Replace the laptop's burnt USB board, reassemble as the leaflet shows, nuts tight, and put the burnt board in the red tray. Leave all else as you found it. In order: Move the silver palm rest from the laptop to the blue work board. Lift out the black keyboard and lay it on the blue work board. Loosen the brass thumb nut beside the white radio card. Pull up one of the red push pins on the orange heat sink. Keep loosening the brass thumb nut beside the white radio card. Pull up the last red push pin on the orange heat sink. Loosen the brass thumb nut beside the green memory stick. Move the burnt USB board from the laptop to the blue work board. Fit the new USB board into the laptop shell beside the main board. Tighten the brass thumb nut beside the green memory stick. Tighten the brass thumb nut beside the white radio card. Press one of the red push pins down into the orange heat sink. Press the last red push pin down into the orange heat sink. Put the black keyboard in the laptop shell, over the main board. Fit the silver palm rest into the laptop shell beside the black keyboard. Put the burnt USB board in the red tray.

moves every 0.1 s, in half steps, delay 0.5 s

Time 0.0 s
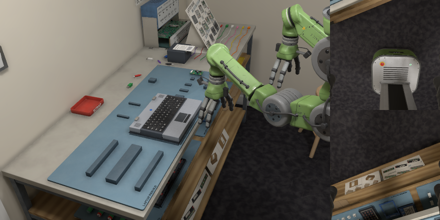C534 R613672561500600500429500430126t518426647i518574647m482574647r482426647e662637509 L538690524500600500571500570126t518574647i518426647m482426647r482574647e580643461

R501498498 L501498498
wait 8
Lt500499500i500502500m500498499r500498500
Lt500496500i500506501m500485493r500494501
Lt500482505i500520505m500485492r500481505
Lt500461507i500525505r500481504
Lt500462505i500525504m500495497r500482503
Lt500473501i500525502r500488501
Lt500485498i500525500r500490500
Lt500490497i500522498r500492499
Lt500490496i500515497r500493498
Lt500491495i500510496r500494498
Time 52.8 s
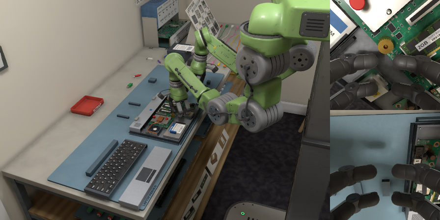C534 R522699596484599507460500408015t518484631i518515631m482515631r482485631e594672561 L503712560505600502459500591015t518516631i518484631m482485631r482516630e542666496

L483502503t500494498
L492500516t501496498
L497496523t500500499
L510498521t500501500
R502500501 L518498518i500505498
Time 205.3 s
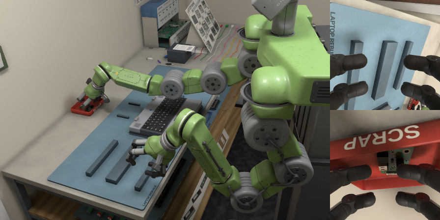C534 R393710595450579536442500419026t518479631i518520631m482520630r482481630e499669551 L468684451437575522426434512038t518527631i518473630m482472631r482527631e550701433

R530434480
R527442482
R521456486
R513474491
R506486496
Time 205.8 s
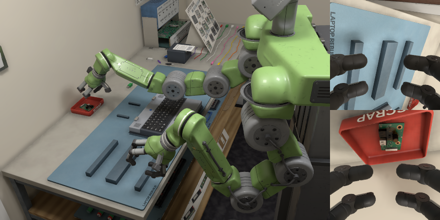C534 R398693591450579536442500419024t518480631i518520631m482520630r482481630e500669550 L468684451437575522426434512038t518527631i518473630m482472631r482527631e550701433

hold
hold
hold
hold
hold
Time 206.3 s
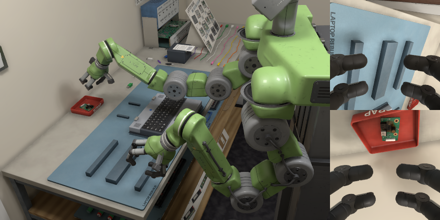C534 R403682588450579536442500419024t518480631i518520631m482520630r482481630e501668548 L468684450437575522426434512038t518527631i518473630m482472631r482527631e550701433

hold
hold
hold
hold
hold
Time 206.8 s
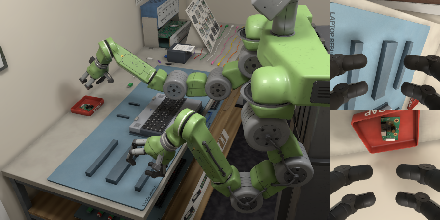C534 R403682588450579536442500419024t518480631i518520631m482520630r482481630e501668548 L468684450437575522426434512038t518527631i518473630m482472631r482527631e550701433

hold
hold
hold
hold
hold
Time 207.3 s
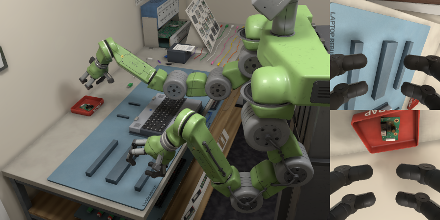C534 R403682588450579536442500419024t518480631i518520631m482520630r482481630e501668548 L468684450437575522426434512038t518527631i518473630m482472631r482527631e550701433

done
